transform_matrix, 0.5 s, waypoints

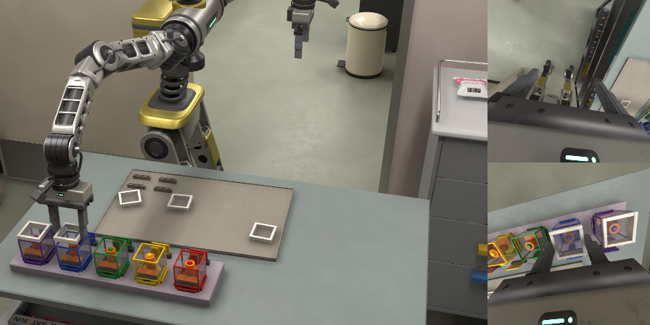R -7 -797 128, 0 -11 -99, -100 0 0, 57. L 400 -53 307, 0 0 -100, 0 -100 0, 110. Base. Camera 676 -1867 1123, -20 80 -56, 97 24 0
right matrix: 0.003 -1.000 0.003 -0.007 -0.993 -0.003 -0.114 -0.797 0.114 -0.003 -0.993 0.128; gripper: 0.057
left matrix: 1.000 0.000 0.000 0.400 0.000 -1.000 0.000 -0.053 0.000 0.000 -1.000 0.307; gripper: 0.110
base: 0.000 0.000 0.000

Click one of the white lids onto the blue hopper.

right matrix: 0.003 -1.000 0.003 -0.006 -0.993 -0.003 -0.115 -0.797 0.115 -0.003 -0.993 0.115; gripper: 0.047
left matrix: 1.000 0.000 -0.001 0.400 0.000 -1.000 0.002 -0.052 -0.001 -0.002 -1.000 0.307
base: -0.001 0.000 0.000
